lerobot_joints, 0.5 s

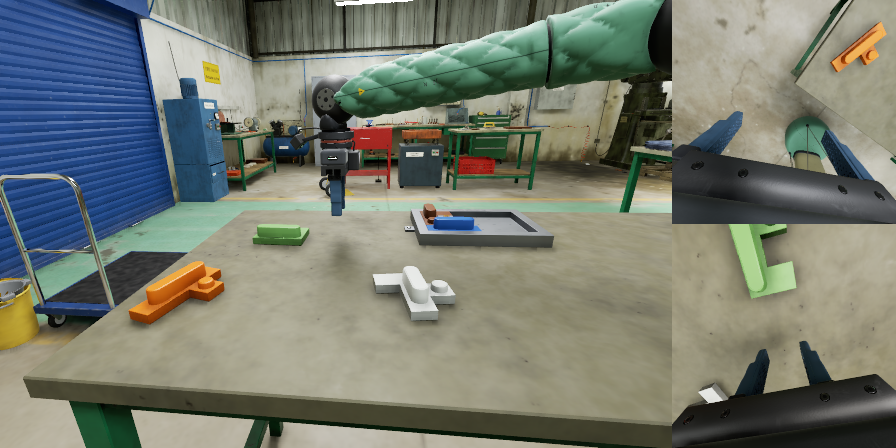R joints 102 21 -106 75 -76 82 -15, 923 -34 78, -1 -1 -100, 92 -39 -1, 43. L joints 111 74 -91 119 104 -104 47, 612 428 238, 0 0 -100, 0 -100 0, 110. Torso joints 528. Camera 282 138 262, 92 -24 -32, -26 -97 -3
{"right_j1.pos": 102.0, "right_j2.pos": 20.9, "right_j3.pos": -105.9, "right_j4.pos": 75.2, "right_j5.pos": -76.2, "right_j6.pos": 82.0, "right_j7.pos": -15.2, "right_grip.pos": 39, "left_j1.pos": 111.3, "left_j2.pos": 73.9, "left_j3.pos": -91.2, "left_j4.pos": 119.0, "left_j5.pos": 104.4, "left_j6.pos": -103.5, "left_j7.pos": 46.8, "left_grip.pos": 100, "t1.pos": 528.1}

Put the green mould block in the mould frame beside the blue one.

{"right_j1.pos": 100.3, "right_j2.pos": 9.3, "right_j3.pos": -105.2, "right_j4.pos": 62.7, "right_j5.pos": -75.0, "right_j6.pos": 82.2, "right_j7.pos": -15.0, "right_grip.pos": 39, "left_j1.pos": 111.3, "left_j2.pos": 73.8, "left_j3.pos": -91.2, "left_j4.pos": 119.1, "left_j5.pos": 104.4, "left_j6.pos": -103.5, "left_j7.pos": 46.9, "left_grip.pos": 100, "t1.pos": 528.7}
